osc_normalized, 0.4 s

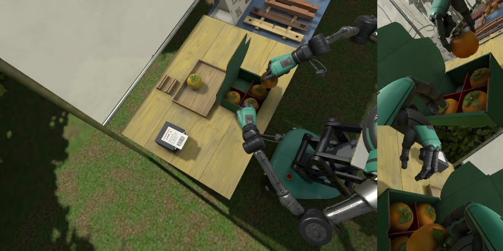R 518 -45 989, 20 -8 -98, 66 75 7, 45, tips 14 6 125, 15 87 126, 6 45 63, -10 43 56, -22 42 51. L 538 146 935, 21 -36 -91, -46 78 -42, 40, tips 15 -19 125, 24 -74 125, 6 -74 125, -10 -40 66, -22 -39 59. Base. Camera 520 545 1809, 25 -24 -94, -86 -50 -10

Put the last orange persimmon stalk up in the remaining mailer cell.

[0.458, -0.018, -0.144, 0.000, 0.000, 0.000, 0.36, 0.011, 0.000, -0.001, 0.000, 0.000, 0.000, 0.000, 0.000, 0.000, 0.000, 0.000, 0.000, 0.000, 0.000, 0.000, 0.000, 0.000, 0.000, 0.000, 0.000, 0.000, 0.17, 0.000, 0.000, 0.000, 0.000, 0.000, 0.000, 0.000, 0.000, 0.000, 0.000, 0.000, 0.000, 0.000, 0.000, 0.000, 0.000, 0.000, 0.000]
